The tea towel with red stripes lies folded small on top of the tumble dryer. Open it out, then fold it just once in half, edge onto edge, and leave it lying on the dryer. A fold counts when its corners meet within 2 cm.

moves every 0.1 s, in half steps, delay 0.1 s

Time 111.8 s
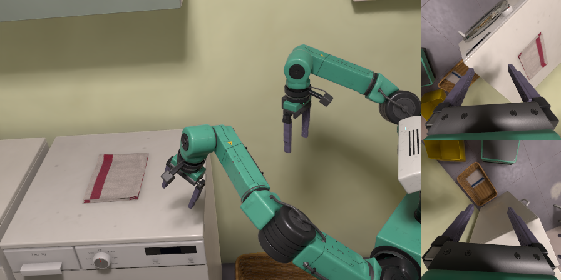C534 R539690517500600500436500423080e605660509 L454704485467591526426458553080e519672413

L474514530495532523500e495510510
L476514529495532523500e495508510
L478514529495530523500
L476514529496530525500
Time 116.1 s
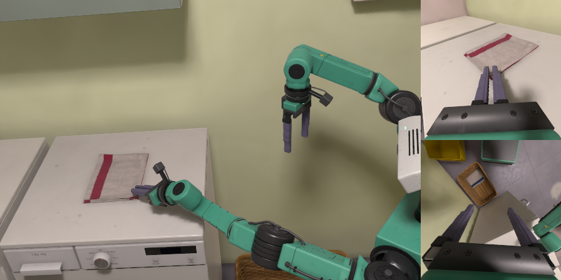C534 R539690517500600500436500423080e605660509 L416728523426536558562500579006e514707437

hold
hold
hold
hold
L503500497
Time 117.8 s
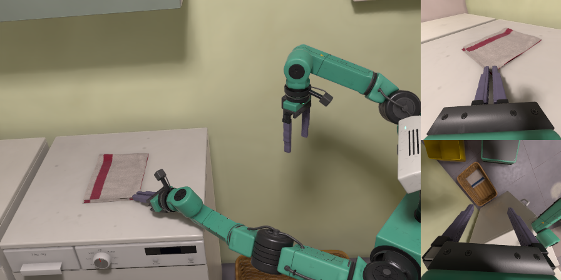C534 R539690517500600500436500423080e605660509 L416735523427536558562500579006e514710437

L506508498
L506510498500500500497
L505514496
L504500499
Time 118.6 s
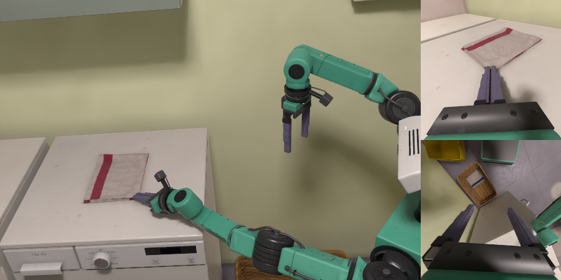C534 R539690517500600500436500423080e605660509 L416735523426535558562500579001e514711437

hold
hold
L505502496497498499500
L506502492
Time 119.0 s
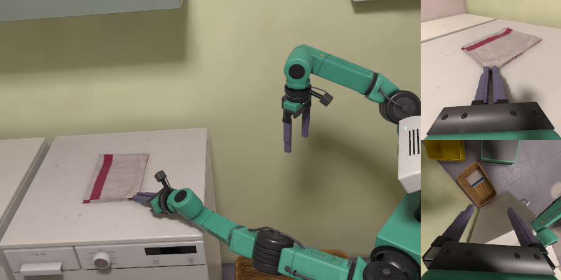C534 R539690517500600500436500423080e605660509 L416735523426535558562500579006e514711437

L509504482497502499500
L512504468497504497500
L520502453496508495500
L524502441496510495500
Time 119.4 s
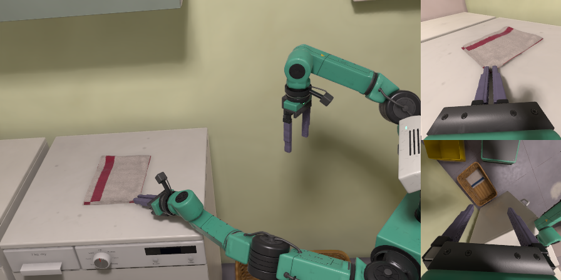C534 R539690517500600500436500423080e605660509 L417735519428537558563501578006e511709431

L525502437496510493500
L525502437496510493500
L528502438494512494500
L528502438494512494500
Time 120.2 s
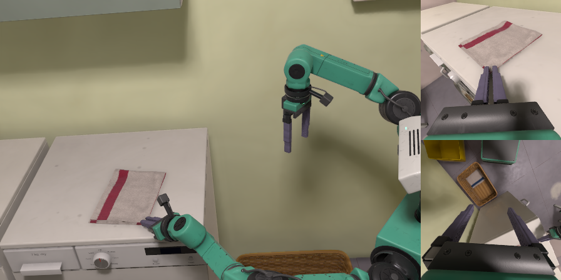C534 R539690517500600500436500423080e605661509 L426735495439545565573500568006e507700397

L508480487497502497500
L500458506498496501500
L493450522501486502500
L492456526501482504497
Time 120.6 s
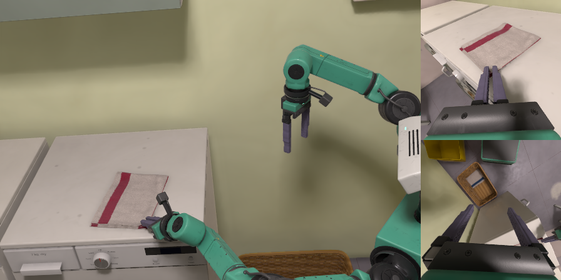C534 R539690517500600500436500423080e605661509 L427730492440547565573500568006e508698393

L495474516501488502500
hold
L502496499503498501503
hold
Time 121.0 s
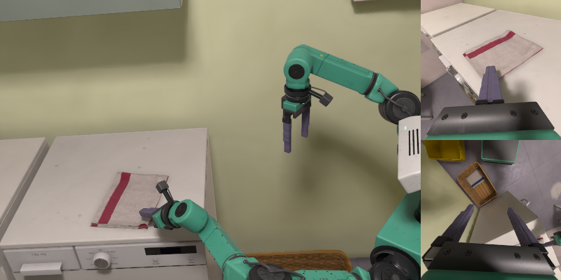C534 R539690517500600500436500423080e605660509 L426726495435546560568500573000e508697397

L503498501500500500500
L503498501
hold
hold
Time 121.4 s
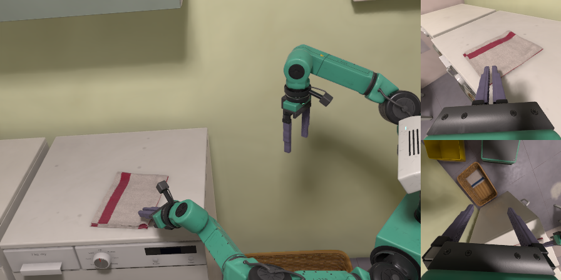C534 R539690517500600500436500423080e605660509 L426726495435546560568500574005e508697397

hold
L504498499500500500540
L502498499500500500540
L503498501500500500540
L503498501500500500536
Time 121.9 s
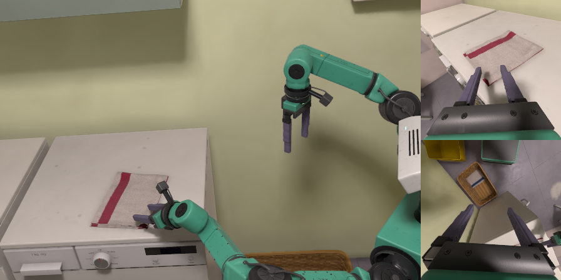C534 R539690517500600500436500423080e605660509 L426726495435546560568500574045e508697397

hold
hold
hold
hold
L501498508500494500500
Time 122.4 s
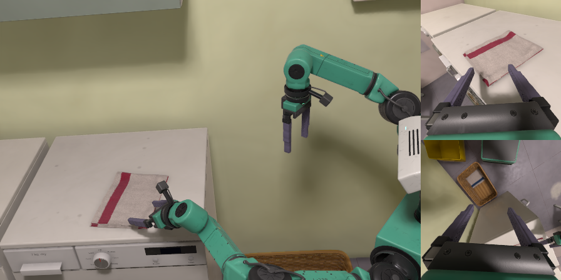C534 R539690517500600500436500423080e605660509 L426726495435546560568500574080e508697398

L497502522497480499500
L496504533497470499500
L496502537499468498500
L495500535499468498500
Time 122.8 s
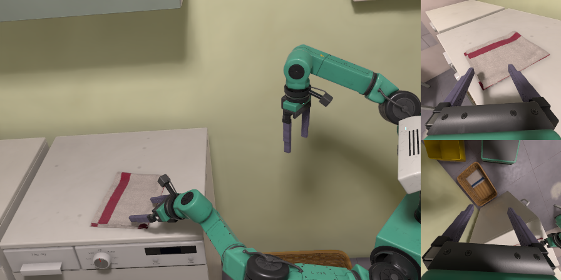C534 R539690517500600500436500423080e605660509 L424727500427547549556500583080e507697405

L497500535497466497500
L497504535497466497500
L495508535499468498500
L494518532500474500500
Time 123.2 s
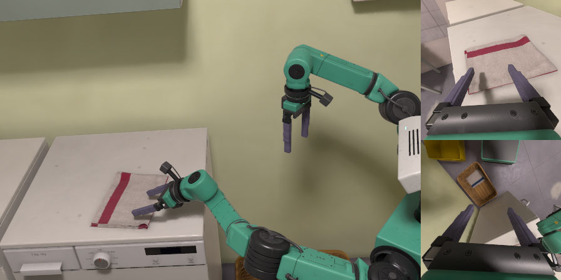C534 R539690517500600500436500423080e605660509 L423728507419550530534500594080e510698423

L492528526500482500500
L494530515500490500500
L497524505
L500514494499504503500
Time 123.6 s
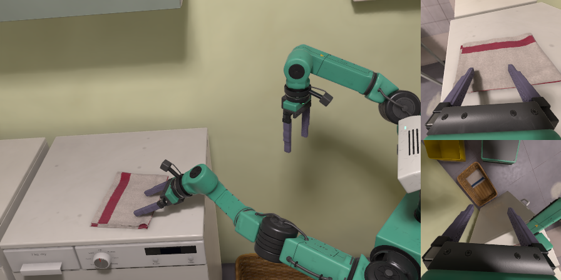C534 R539690517500600500436500423080e605660509 L421734513416551520523500597080e517705441

L501506483498512501500
L501502472499520498500
L502502468499526498500
L501502466499526498500
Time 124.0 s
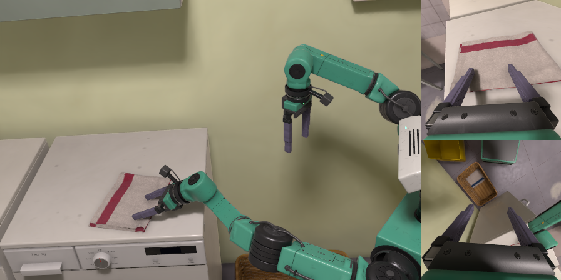C534 R539690517500600500436500423080e605660509 L421735509418550528533501595080e513703433

L500502468499526498500
L502502470499528496500e486488441
L502502468499528496500e491488444
L502502468497526499500
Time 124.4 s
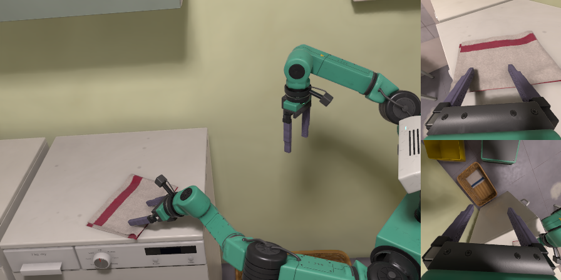C534 R539690517500600500436500423080e605660509 L421735503426551543550500586080e508700417

L502502468497526499500
L502502468499526496500
L502502468499526496500
L497488473497518499500
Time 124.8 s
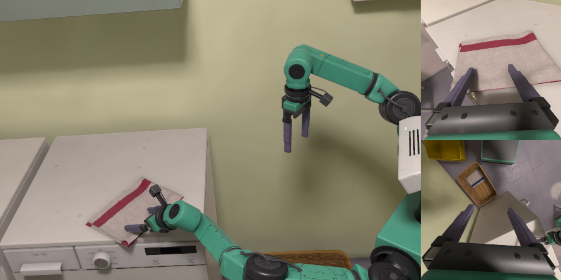C534 R539690517500600500436500423080e605661509 L421735497436552556566500575079e507699407

L487464481500504500500
L466452482503490503500
L445460474504476507500
L437474471504470507500
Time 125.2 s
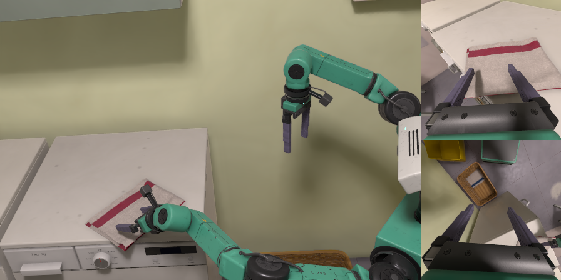C534 R539690517500600500436500423080e605661509 L415729492435551557566500575080e507697404

L440482472504472507500
L455488479504480505500
L480494490501490504500
hold
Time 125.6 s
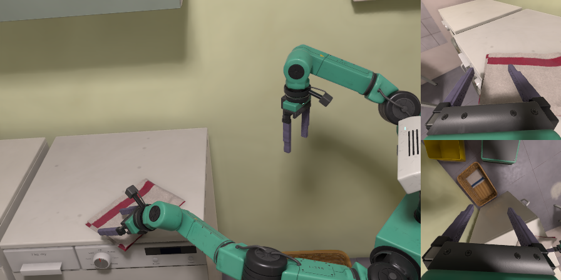C534 R539690517500600500436500423080e605661509 L403726487425547546552500585080e507699412

L504496499
hold
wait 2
L506498500
hold
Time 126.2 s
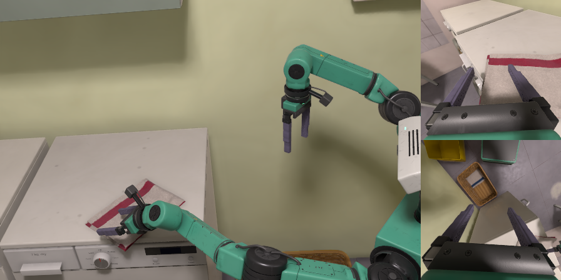C534 R539690517500600500436500423080e605661509 L403726487424547545552500586080e507699412

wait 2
L504498501500500500460
L504498501500500500460
L504498501500500500460
L504498499500500500461
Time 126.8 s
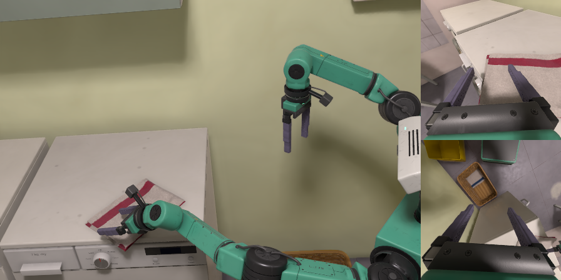C534 R539690517500600500436500423080e605661509 L404726487424547545552500586074e507699412

hold
hold
L498504501501502504500
L489520499504506507500
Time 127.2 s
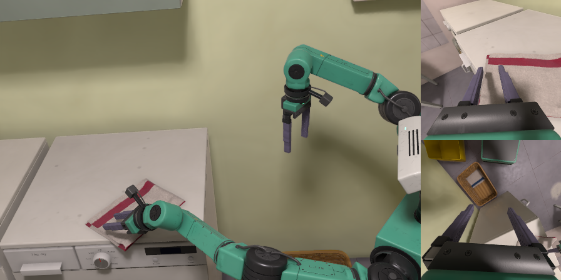C534 R539690517500600500436500423080e605661509 L404726487424547545552500586035e507699412

L487530500505508509500
L489532499504506507500
L496526499504504505500
L502520499
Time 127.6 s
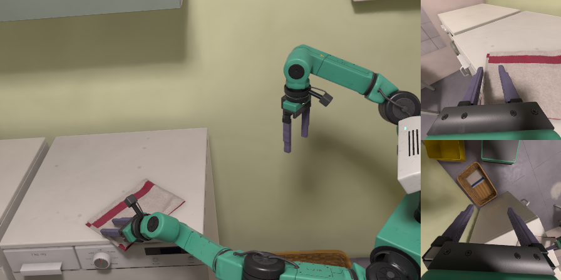C534 R539690517500600500436500423080e605661509 L401732487424542550555500583035e507704412

L504512499
hold
hold
hold
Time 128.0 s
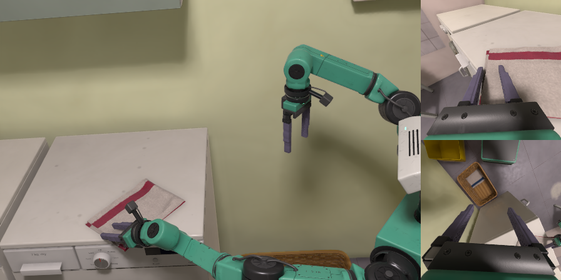C534 R539690517500600500436500423080e605661509 L400735487424541551556500583035e506706412

L504500501500500500490
L504500501500500500490
L502500499500500500490
L504498499500500500490
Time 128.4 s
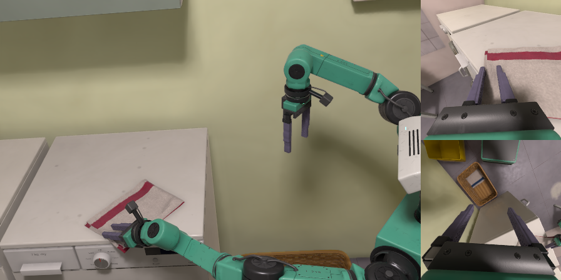C534 R539690517500600500436500423080e605661509 L400735487424541551556500583025e506706412

L507486502500500500490
L508474504500500500490
L511458509500500500492
L514452510500500500493e506470504
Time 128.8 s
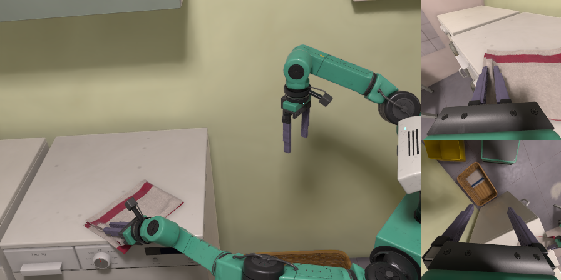C534 R539690517500600500436500423080e605661509 L401732487424541551556500583007e507705412

L513466506
L507486502
hold
hold
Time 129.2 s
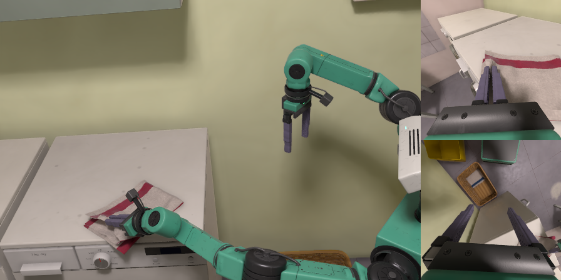C534 R539690517500600500436500423080e605660509 L402727489424541551556500583005e507701412

L504498499500500500490
hold
hold
hold
hold
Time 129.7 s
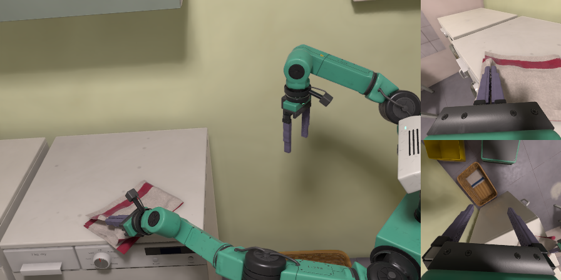C534 R539690517500600500436500423080e605660509 L402727489424541551556500583002e507701412

L518466515504502507500
L534434531506506513500
L544414542510508518500
L550408547512508517500
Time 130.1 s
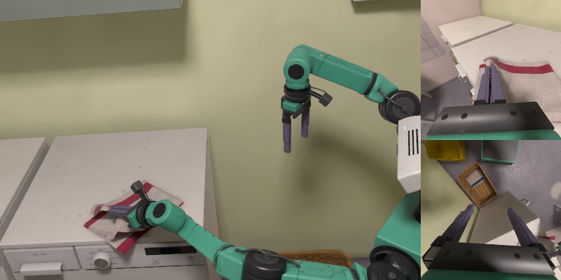C534 R539690517500600500436500423080e605660509 L406718493423535554558500582002e507699410

L555412557511510513500
L560420564508512510500
L565428569505512509500
L569436572504512507500
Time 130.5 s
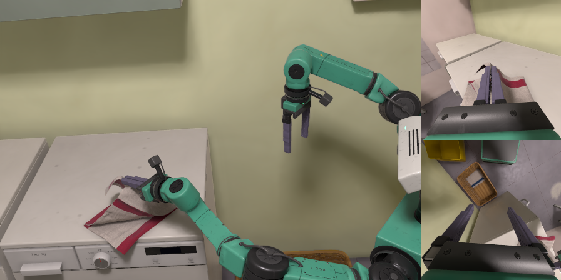C534 R539690517500600500436500423080e605660509 L417700506425524562564500577002e508696409

L572448577504512505500
L576460580506514504500
L577472584506516504500
L578486586503516503500
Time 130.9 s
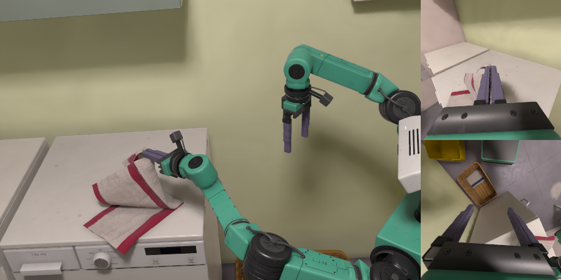C534 R539690517500600500436500423080e605660509 L433691522430519569570500571002e509693415

L579504585501514502500
L579520583500514500500
L574532581499514498500
L571544577497514499500
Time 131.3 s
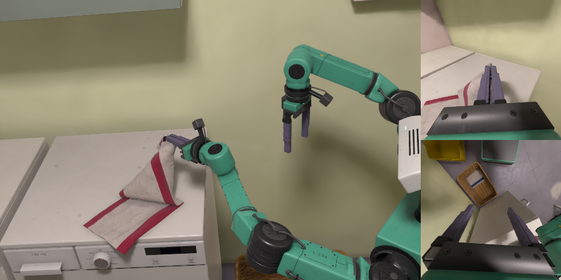C534 R539690517500600500436500423080e605660509 L449693541438518576577500563002e511694425

L569556572497512499500
L562566565499512498500
L559572562500512500500
L556576559498510501500
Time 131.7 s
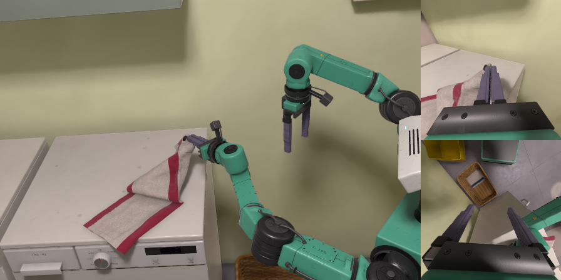C534 R539690517500600500436500423080e605660509 L462706556445520581583500556002e514699435

L553580556494510496500
L546582550489508493500
L539578542487506492500
L532570531485506492500
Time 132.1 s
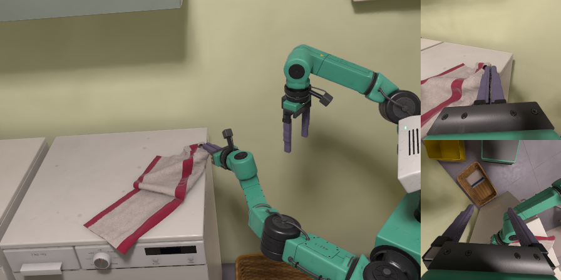C534 R539690517500600500436500423080e605660509 L472723568451526583586501551002e520708445

L525554523487504494500
L520540516490502495500
L513522506
hold
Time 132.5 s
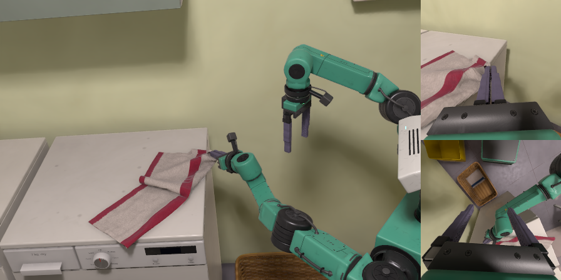C534 R539690517500600500436500423080e605660509 L477734574454535582587501549002e528711453

L501498496
hold
hold
hold
hold
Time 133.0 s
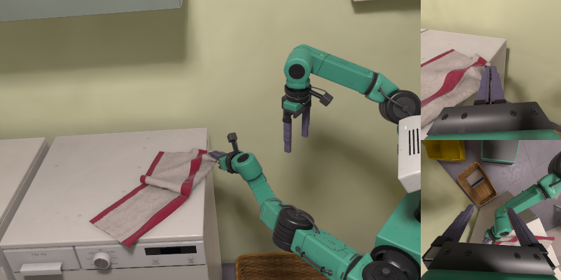C534 R539690517500600500436500423080e605660509 L477735574454536581587501549002e529711454

L502498493
L501498491
hold
hold
hold
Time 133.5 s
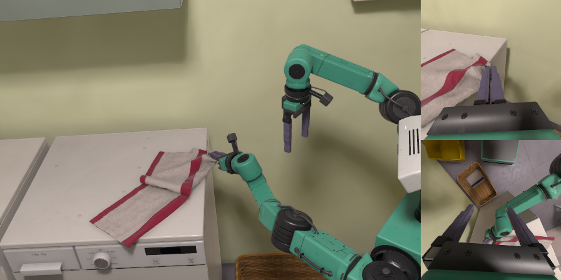C534 R539690517500600500436500423080e605660509 L477735573454536581587501549002e528711453

L503498497500502500540
L503498497500502500540
L501498496500500500540
L501498496500500500540
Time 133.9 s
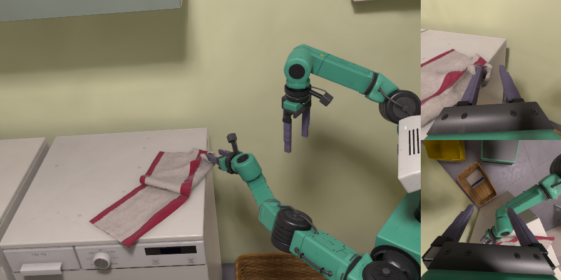C534 R539690517500600500436500423080e605660509 L477735573455536582588501548047e528711453

L503498497500500500532
hold
hold
hold
L500482494
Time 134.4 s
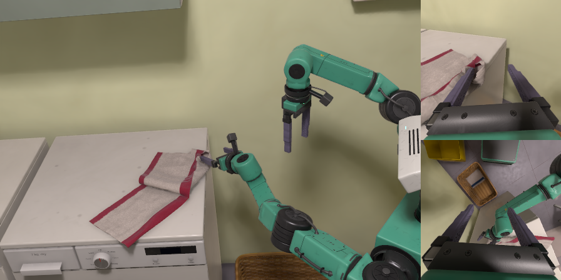C534 R539690517500600500436500423080e605660509 L477735573455536582588501548079e528711453

L496456489501500497500
L488440470499496496500e478448474
L474442443491492492500
L463452422486488490500
